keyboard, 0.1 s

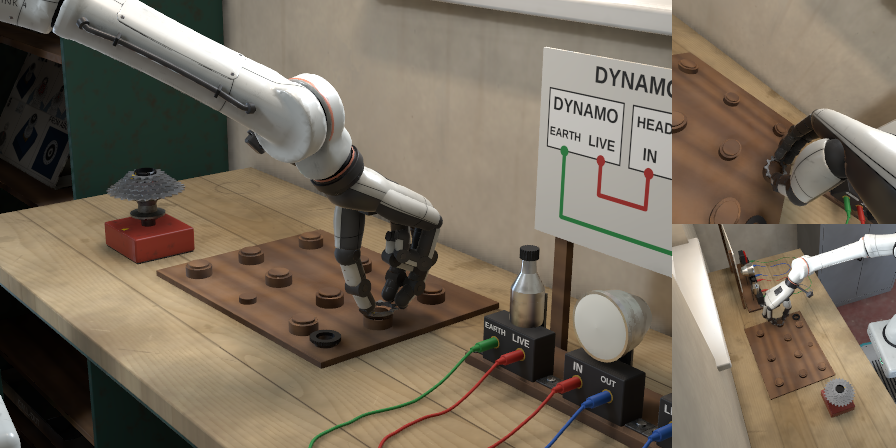R 53 531 1323, 1 100 2, 81 -2 59, 25, tips 21 44 176, 33 89 177, 9 91 178, -14 60 80, -31 59 73. Camera 581, 0 31 95, 100 1 0

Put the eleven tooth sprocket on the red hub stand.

> a4 r13 w4 x15 thumb 0 -1 0 middle 0 1 0
